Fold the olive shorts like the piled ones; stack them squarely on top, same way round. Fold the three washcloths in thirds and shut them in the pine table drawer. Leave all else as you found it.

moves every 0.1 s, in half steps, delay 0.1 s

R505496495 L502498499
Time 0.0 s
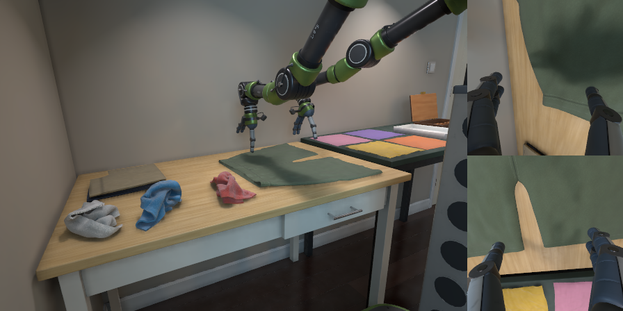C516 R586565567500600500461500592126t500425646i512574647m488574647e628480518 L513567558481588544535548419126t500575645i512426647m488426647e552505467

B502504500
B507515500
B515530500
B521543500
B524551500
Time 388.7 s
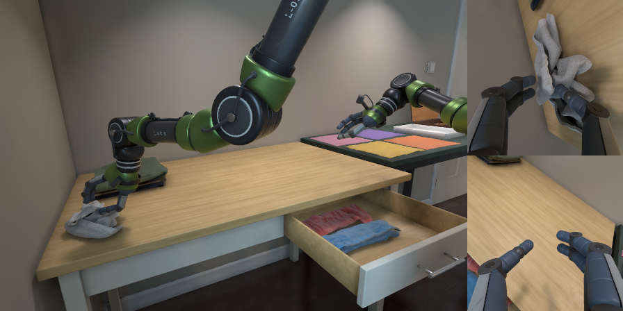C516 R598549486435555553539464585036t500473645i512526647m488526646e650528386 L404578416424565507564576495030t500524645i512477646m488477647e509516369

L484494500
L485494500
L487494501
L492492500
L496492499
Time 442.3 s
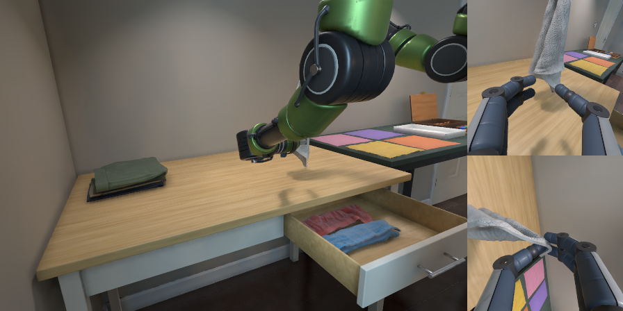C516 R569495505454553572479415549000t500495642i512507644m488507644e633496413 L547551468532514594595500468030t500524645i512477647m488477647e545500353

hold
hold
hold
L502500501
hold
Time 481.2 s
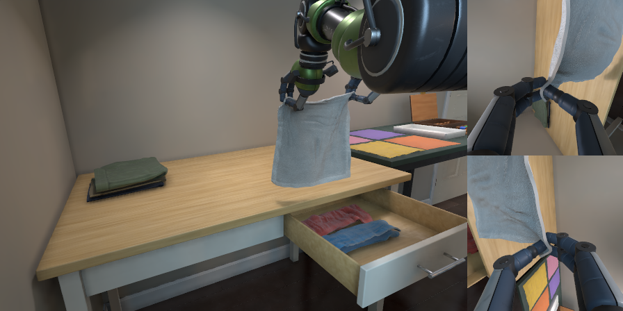C516 R593515457456552573479415548000t500495642i512506644m488507645e673494367 L539516435478552582520585451000t500505641i512493644m488493644e549495315

B494493500
B486481501
B476468502
R514498496 B470459502
L518494495 B468457501
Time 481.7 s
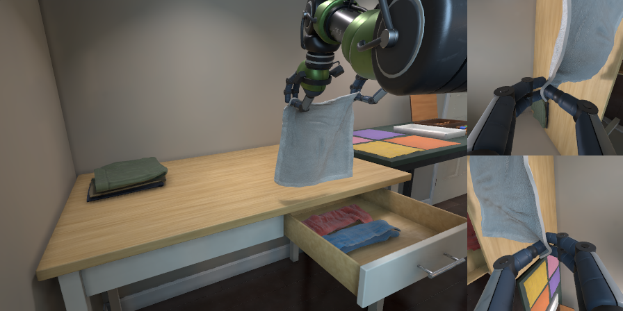C516 R601516455456553573478415548000t500495642i512506644m488507645e687494363 L548516432478553582521585451000t500505641i512493644m488493644e562495311

B472462501
B480473501
B491487501
hold
hold
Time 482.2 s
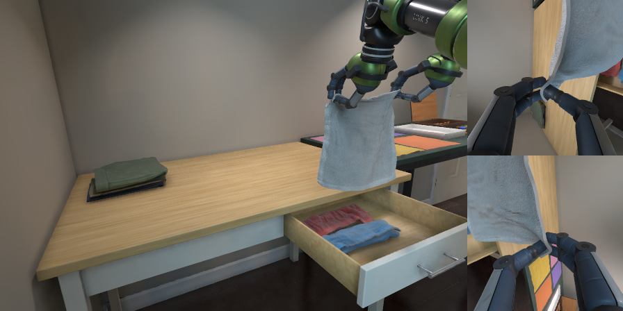C516 R622515450455552573480415548000t500495642i512506644m488507645e701495362 L569515427477552582520585452000t500505641i512493644m488493644e578495308

hold
hold
R516498496499500502500
hold
R507498498
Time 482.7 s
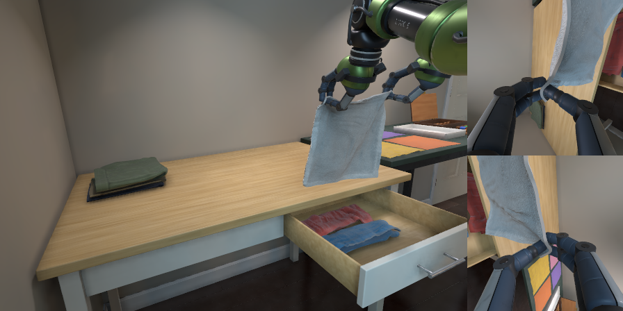C516 R619515450455552572479415548000t500495642i512506644m488507645e700494361 L566516428477552582521585451000t500505641i512493644m488493644e576495308

hold
hold
hold
hold
hold
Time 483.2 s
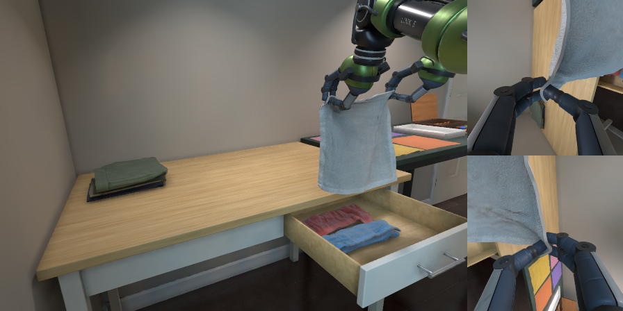C516 R619515451455552572479415549000t500495642i512506644m488507645e700495361 L566516428477553582521585451000t500505641i512493644m488493644e576495308

hold
hold
hold
hold
hold
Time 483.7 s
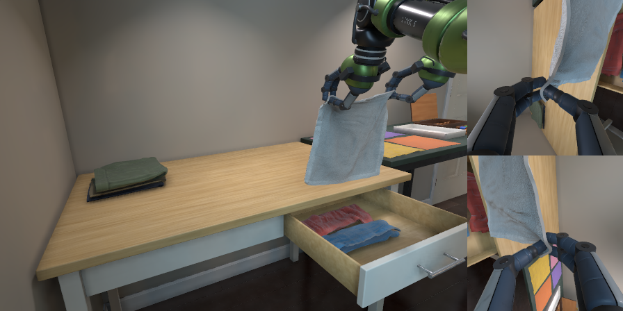C516 R619515450455552572479415548000t500495642i512506644m488507645e700495361 L566516428477552582521585451000t500505641i512493644m488493644e577495308

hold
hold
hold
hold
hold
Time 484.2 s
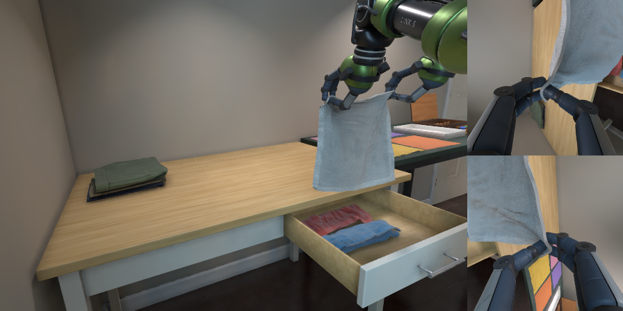C516 R619515450455552572479415548000t500495642i512506644m488507645e700495361 L566516428477552582521585451000t500505641i512493644m488493644e577495308

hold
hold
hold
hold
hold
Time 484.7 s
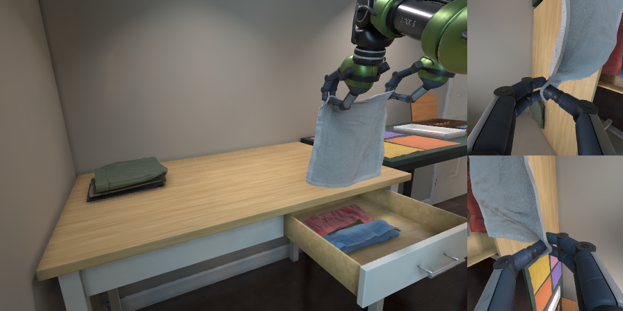C516 R619515450455552572479415548000t500495642i512506644m488507645e700495361 L566516428477552582521585451000t500505641i512493644m488493644e577495308

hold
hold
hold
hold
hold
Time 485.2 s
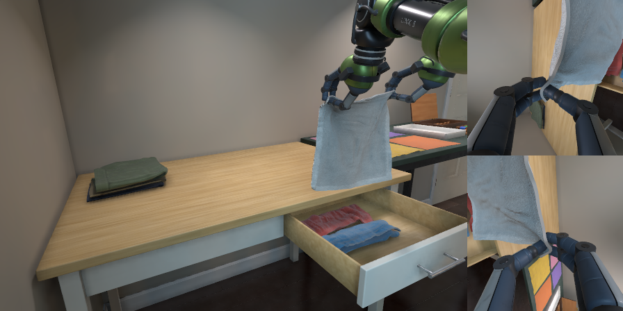C516 R619515450455552572479415548000t500495642i512506644m488507645e700495361 L566516428477552582521585451000t500505641i512493644m488493644e577495308

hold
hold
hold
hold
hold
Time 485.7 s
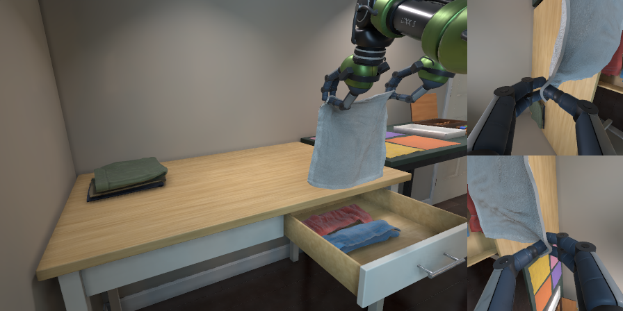C516 R619515450455552572479415548000t500495642i512506644m488507645e700495361 L566516428477552582521585451000t500505641i512493644m488493644e576495308

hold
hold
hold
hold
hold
